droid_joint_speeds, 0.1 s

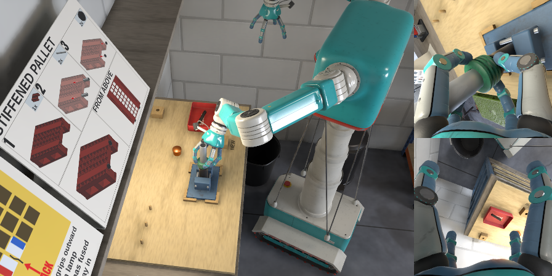R joints 93 34 -62 100 100 -101 -3, 391 -46 360, 0 0 -100, 0 100 0, 126, tips 0 -73 123, 72 0 123, 0 72 123, -72 0 123. L joints 61 82 -90 117 -131 89 8, 371 527 143, 9 64 -77, 64 -63 -44, 41, tips 0 27 123, 27 0 124, 0 -27 123, -27 0 123. Torso joints 531. Base. Camera -129 1389 1388, 33 -58 -74, -87 -49 0

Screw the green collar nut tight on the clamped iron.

[0.00, -0.01, 0.00, -0.01, 0.00, 0.00, 0.00, 0.00, 0.000, 0.000, 0.000, 0.000, 0.000, 0.000, 0.000, 0.000, 0.000, 0.000, 0.000, 0.000, -0.28, 0.68, -0.21, 0.50, -1.19, -1.22, -1.07, 0.80, 0.000, 0.000, 0.000, 0.000, 0.000, 0.000, 0.000, 0.000, 0.000, 0.000, 0.000, 0.000, 0.000, 0.000, 0.000, 0.00]
